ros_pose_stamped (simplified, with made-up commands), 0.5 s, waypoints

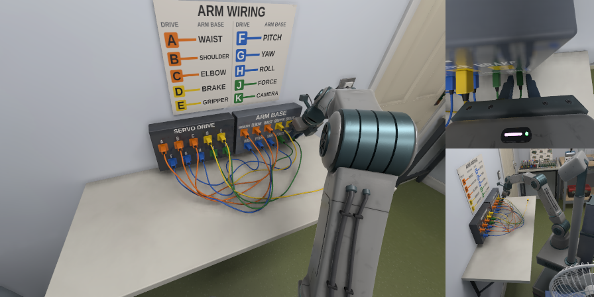R 681 -73 67, 43 21 -88, 45 -89 1, 26. Base. Head 6 36. Camera 11 160 464, 81 9 -58, 11 -99 0
pose: {position: {x: 0.6807, y: -0.0726, z: 0.0673}, orientation: {x: -0.943, y: -0.223, z: -0.243, w: 0.052}}
gripper: {position: 0.0257}
base: {forward: 0.0000, left: 0.0000, turn_left: 0.000}
head: {pan: 0.107, tilt: 0.622}

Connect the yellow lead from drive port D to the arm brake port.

pose: {position: {x: 0.6303, y: -0.1116, z: 0.1106}, orientation: {x: -0.966, y: -0.069, z: -0.248, w: 0.013}}
base: {forward: -0.0001, left: 0.0000, turn_left: -0.001}
